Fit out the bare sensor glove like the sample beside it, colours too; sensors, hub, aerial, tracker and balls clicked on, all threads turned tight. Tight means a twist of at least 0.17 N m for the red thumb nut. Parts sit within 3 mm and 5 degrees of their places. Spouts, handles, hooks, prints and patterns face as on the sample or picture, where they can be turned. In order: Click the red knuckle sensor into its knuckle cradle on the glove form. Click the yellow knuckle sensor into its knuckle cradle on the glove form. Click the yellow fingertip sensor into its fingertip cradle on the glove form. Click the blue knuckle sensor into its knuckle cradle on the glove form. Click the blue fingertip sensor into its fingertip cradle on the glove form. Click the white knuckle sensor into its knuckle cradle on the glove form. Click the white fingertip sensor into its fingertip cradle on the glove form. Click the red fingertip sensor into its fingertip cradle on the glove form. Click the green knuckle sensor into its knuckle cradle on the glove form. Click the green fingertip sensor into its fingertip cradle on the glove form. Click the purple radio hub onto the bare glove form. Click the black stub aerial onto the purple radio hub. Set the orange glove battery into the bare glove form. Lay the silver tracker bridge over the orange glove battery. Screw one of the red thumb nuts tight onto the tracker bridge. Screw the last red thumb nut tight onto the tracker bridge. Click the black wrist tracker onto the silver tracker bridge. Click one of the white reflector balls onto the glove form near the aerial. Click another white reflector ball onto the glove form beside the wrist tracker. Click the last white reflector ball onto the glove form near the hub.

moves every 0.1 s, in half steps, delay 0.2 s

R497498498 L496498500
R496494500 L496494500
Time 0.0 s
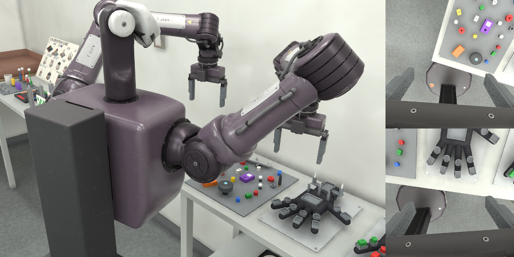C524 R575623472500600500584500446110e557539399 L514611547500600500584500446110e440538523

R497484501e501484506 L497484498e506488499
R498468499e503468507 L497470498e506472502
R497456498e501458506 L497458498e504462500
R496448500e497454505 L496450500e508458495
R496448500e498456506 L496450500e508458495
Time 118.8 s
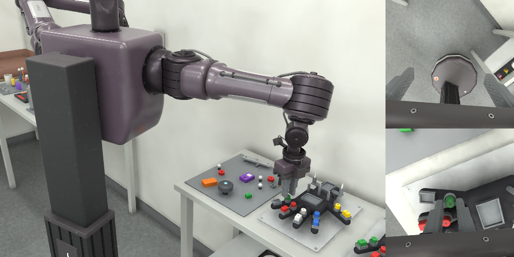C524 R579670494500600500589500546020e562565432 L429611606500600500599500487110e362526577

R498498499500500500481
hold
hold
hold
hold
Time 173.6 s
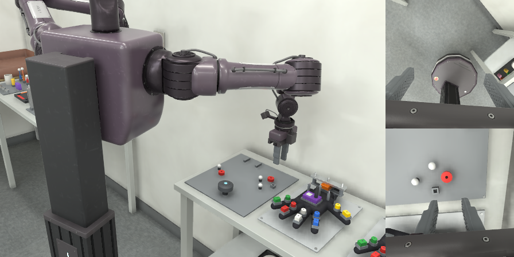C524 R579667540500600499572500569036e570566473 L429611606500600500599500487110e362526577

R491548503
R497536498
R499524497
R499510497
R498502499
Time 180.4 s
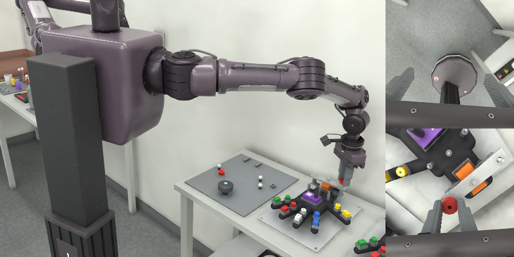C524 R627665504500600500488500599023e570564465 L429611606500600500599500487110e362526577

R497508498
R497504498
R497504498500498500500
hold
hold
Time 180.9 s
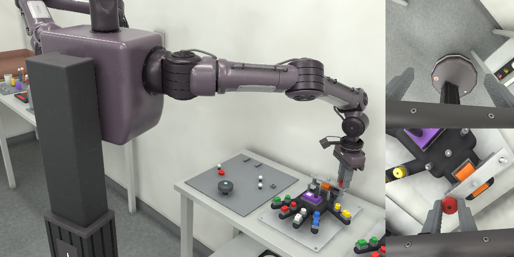C524 R627666504500600500488500599023e570565466 L429611606500600500599500487110e362526577

hold
R496504500500508500500
R494504498500546500500
R494504498500588500500
R496504500502606501500
R496504500502608501500
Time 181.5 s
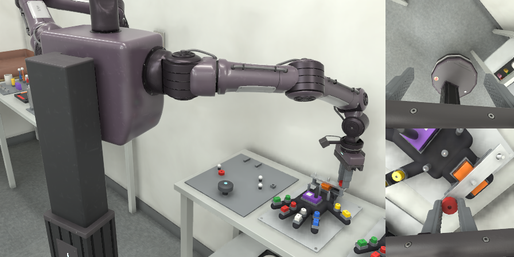C524 R627666504500600500512500599023e570567465 L429611606500600500599500487110e362526577

R496504500500610500500
R496504500502610501500
R496504500502610501500e498510503
R496504500502610501500
R496504500502610501500
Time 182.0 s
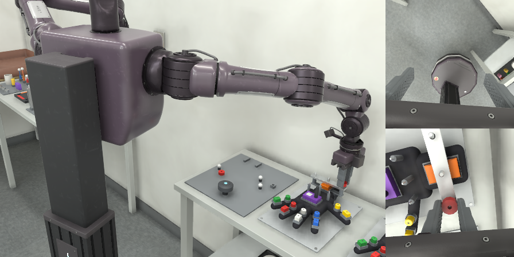C524 R627666504500600500592500540023e570570464 L429611606500600500599500487110e362526577

R497504501502610501500
R497504501502610501500
R497504501500610500500
R497504501500610500500
R498504499502610501500e498508506
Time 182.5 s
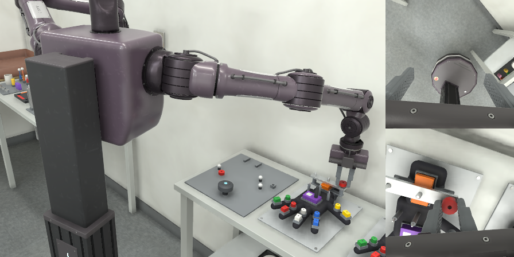C524 R627666504500600500581500441023e570573464 L429611606500600500599500487110e362526577

R498504499502610501500
R498502499500610500500
R498502499500610500500
R498502499503604499500
R498502499501564498500
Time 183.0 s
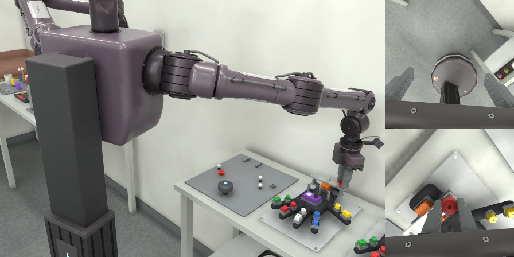C524 R626667504500600500490500401023e569575464 L429611606500600500599500487110e362526577

R498502499500522500500
hold
hold
R499502497500500500510
R499502497500500500509
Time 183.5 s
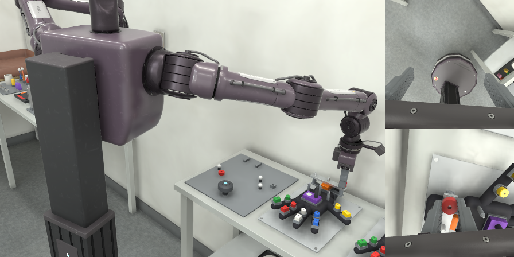C524 R626667504500600500452500412023e569576464 L429611606500600500599500487110e362526577

hold
hold
R497500498500492500500
R496498500501456498500
R496496500501416498500
R496496500500398500500e501486513
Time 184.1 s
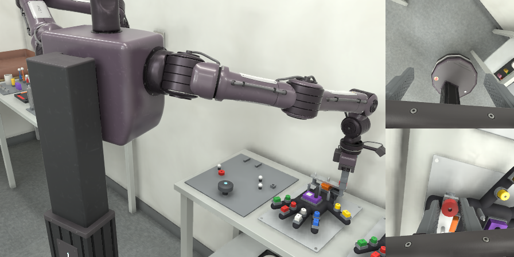C524 R627668504500600500466500406032e569576463 L430611606500600500599500487110e362526577

R497496498500394500500
R497496501500394500500
R497498498500394500500
R497498498499394497500
R496498500501394498500
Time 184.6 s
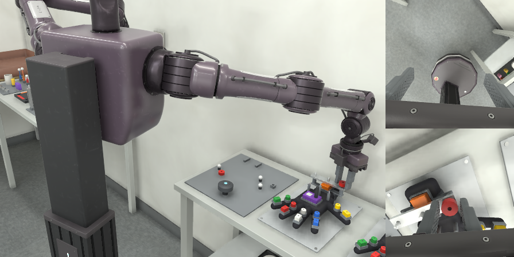C524 R627667504499600500561500421032e569573464 L429611606500600500599500487110e362526577

R496496500500394500500
R498496499498396499500
R497498501498396499500
R496498500500394500500e500484512
R496498500500394500500
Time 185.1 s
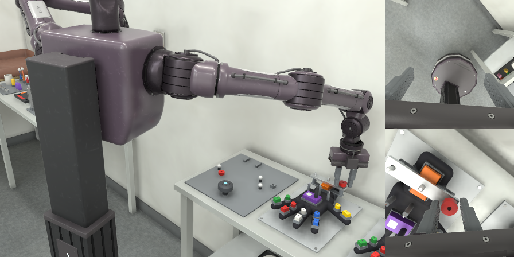C524 R627667504500600500600500509032e570571465 L429611606500600500599500487110e362526577

R497496498501394498500
R497498498501394498500
R497498498500394500500
R497498501500394500500
R497496501501396498500
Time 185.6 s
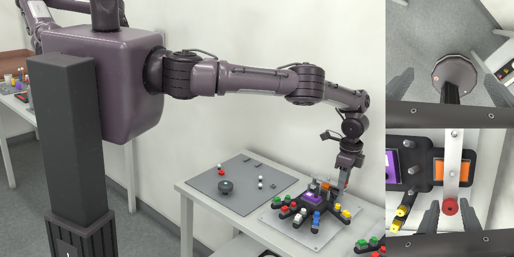C524 R627667504500600500544500590032e570568465 L429611606500600500599500487110e362526577

R496498500501396498500
R497496498498394499500
R497496498498394499500e500498512
R497498501501394498500
R497498498500396500500e498506506
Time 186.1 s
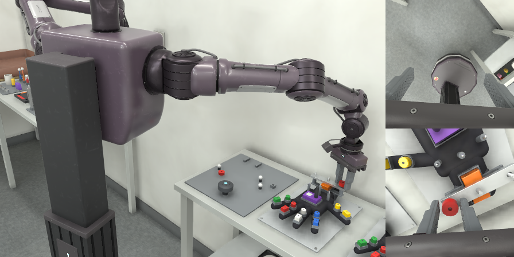C524 R627667504500600500447500585032e570565466 L429611606500600500599500487110e362526577

R497496498500396500500
R497498498500394500500
R497498501501394498500e501504506
R497498501500394500500
R496498495498402499500
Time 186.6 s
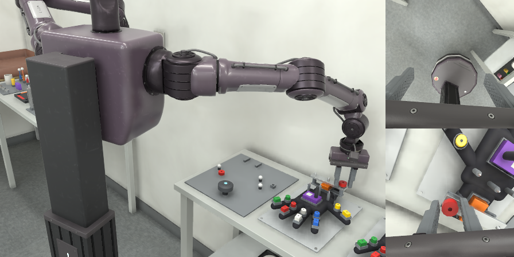C524 R627667505500600501400500501032e570565465 L429611606500600500599500487110e362526577

R497496501501440498500
R497496498500480500500
hold
R496498500500500500468
hold
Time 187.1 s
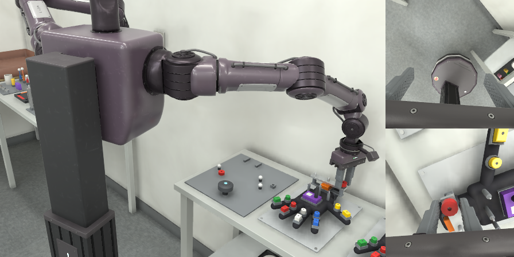C524 R627667504500600500411500455032e570564466 L429611606500600500599500487110e362526577

hold
hold
hold
hold
R497496498500508500500
R497496498500546500500
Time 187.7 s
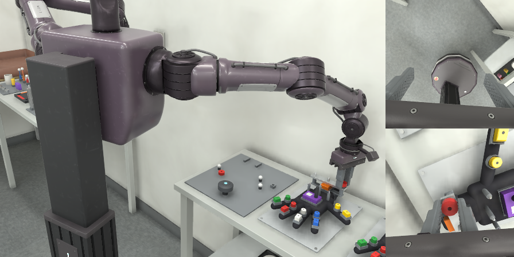C524 R627667504500600500411500455024e570564466 L430611606500600500599500487110e362526577

R497496498500588500500
R497496498500606500500
R497496498500608500500
R497496498500608500500
R497496498500610500500
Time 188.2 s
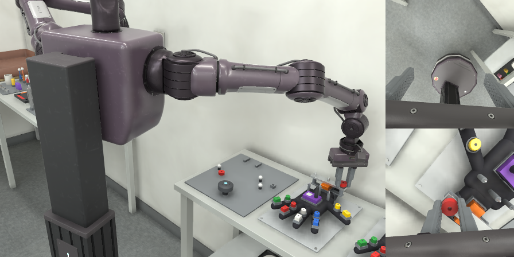C524 R627667504500600500402500519024e570567465 L430611606500600500599500487110e362526577

R497496498500610500500
R497496498500608500500
R497496498502608501500
R497496498502610501500
R497496498500610500500
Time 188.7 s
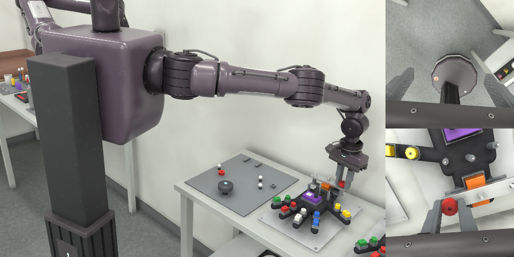C524 R627667504500600500467500594024e570571464 L429611606500600500599500487110e362526577

R496496500500608500500
R496496500502608501500
R496496500502610501500
R497496498500610500500
R497496498501608498500e501504506
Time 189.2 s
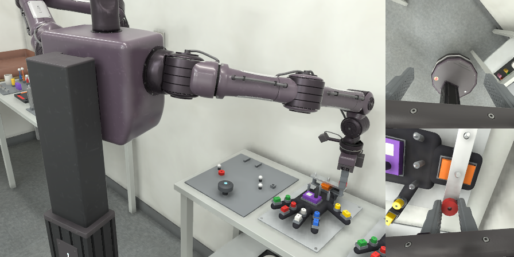C524 R627667504500600500565500576024e569574464 L430611606500600500599500487110e362526577

R497496498500608500500
R497496498500608500500
R498496499500610500500
R498496499500610500500
R498494499500608500500
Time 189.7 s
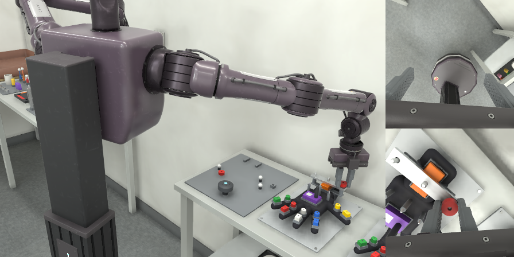C524 R627668504500600500598500482024e569576464 L429611606500600500599500487110e362526577

R498494499500608500500
R498494499500610500500
R498494499501610498500
R498494499501608498500
R498494499501608498500
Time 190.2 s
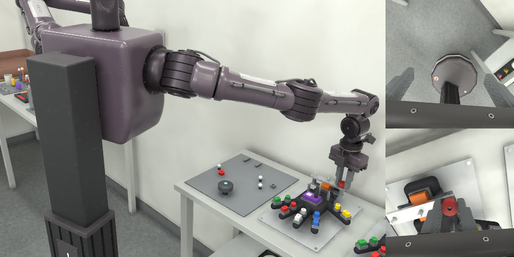C524 R627668504500600500533500406024e568579464 L429611606500600500599500487110e362526577

R498494499501610498500e503502507
R498494499500602500500
R498494499500562500500
R498494499501522498500
hold
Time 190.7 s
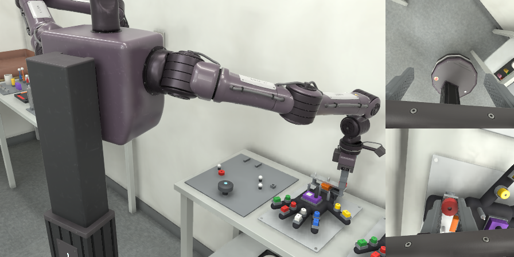C524 R627668504499600500441500419024e568580464 L429611606500600500599500487110e362526577

hold
R498494499501498498510
R498494499501498498508
hold
hold
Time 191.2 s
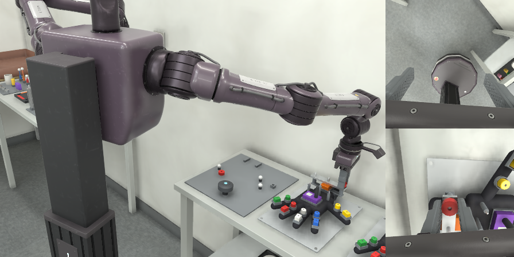C524 R627668504500600500438500422024e568580464 L430611606500600500599500487110e362526577

hold
hold
R496498500500492500500
R496498500500454500500
R496498500500414500500
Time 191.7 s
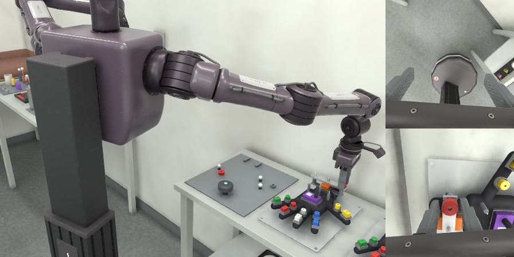C524 R627667504500600500439500420032e568580463 L430611606500600500599500487110e362526577

R497498498498396499500
R497496498501392498500
R496496500500392500500
R496498500498392499500
R496498500500392500500
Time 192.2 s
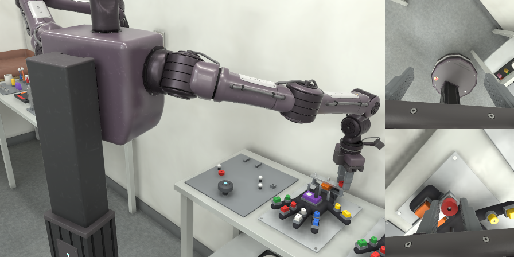C524 R627667504500600500528500404032e569578463 L429611606500600500599500487110e362526577

R497498498500392500500
R497498501501392498500
R496496500501392498500e506486506
R497496498498394499500
R497496498498394499500
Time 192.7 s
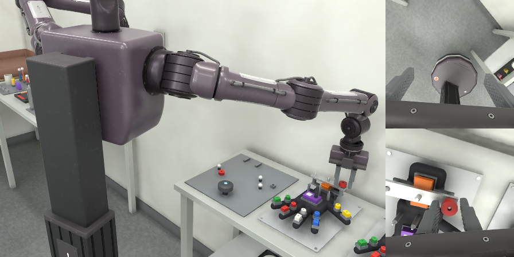C524 R627667504500600500597500476032e569576463 L430611606500600500599500487110e362526577

R496498500500392500500
R496498500500392500500
R497498498501392498500
R498496499501392498500
R497496498498394499500
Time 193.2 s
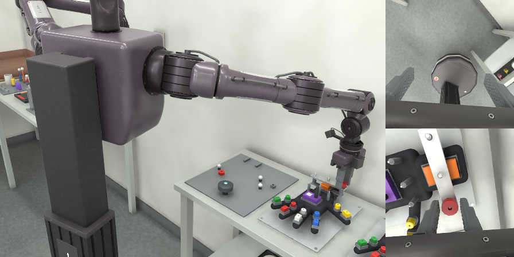C524 R627667504500600500570500571032e569573464 L430611606500600500599500487110e362526577

R496498500500394500500
R496498500500392500500
R497496501501392498500e503486509
R497498501501392498500
R497498498500392500500
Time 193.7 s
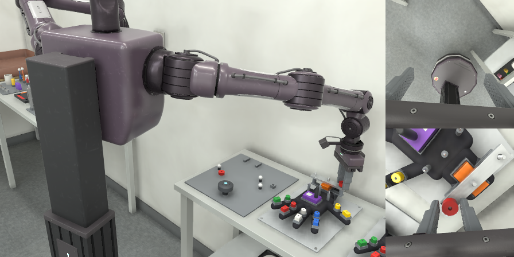C524 R627667504500600500476500597032e570571464 L430611606500600500599500487110e362526577

R497498498498392499500
R497496501501394498500
R496498500500394500500
R497498498500392500500
R497496501500392500500
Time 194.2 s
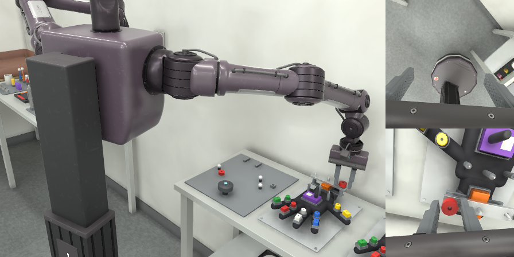C524 R627667504500600500404500529032e570568465 L429611606500600500599500487110e362526577

R496496500500400500500
R496496500501438498500
R497498498
R497498498500498500500
R497498498500500500468
